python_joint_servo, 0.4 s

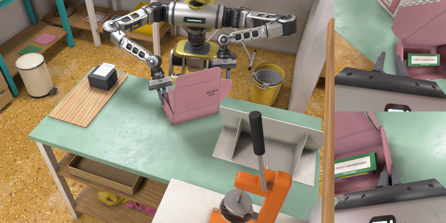R joints 90 41 -108 111 49 -46 57, 510 -80 55, 55 34 -76, 53 -85 0, 9. L joints 114 52 -114 138 66 -81 110, 394 196 129, 49 13 -86, 36 -93 7, 28. Torso joints 390. Base. Camera 1598 202 1062, -70 -17 -69, -22 98 -2
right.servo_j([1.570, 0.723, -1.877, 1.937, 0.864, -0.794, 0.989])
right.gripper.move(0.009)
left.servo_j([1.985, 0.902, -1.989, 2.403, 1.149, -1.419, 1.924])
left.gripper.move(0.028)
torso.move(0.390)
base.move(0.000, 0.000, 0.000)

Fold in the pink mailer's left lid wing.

right.servo_j([1.559, 0.722, -1.879, 1.931, 0.851, -0.785, 0.995])
right.gripper.move(0.000)
left.servo_j([1.995, 1.409, -2.070, 2.459, 0.944, -0.981, 1.197])
left.gripper.move(0.040)
